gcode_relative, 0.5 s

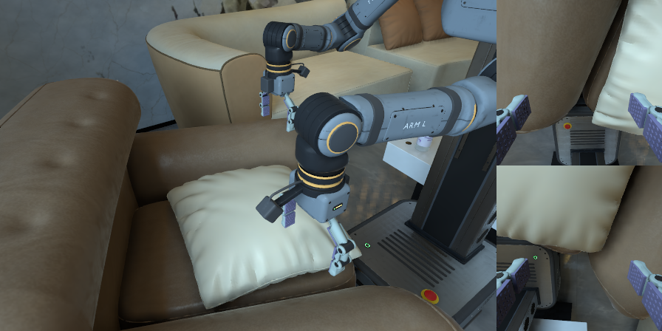R 387 -341 701, 0 2 -100, 0 -100 -2, 106. L 604 41 697, -1 -1 -100, 0 -100 1, 106. Camera 871 284 1109, -43 -70 -58, -84 54 -2

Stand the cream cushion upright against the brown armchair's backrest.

T1 G91 G1 X-15.2 Y25.3 Z-48.4 A14.6 B-1.9 C-3.9 S106.0
T2 G91 G1 X17.2 Y58.4 Z6.6 A-5.6 B3.5 C2.0 S106.0
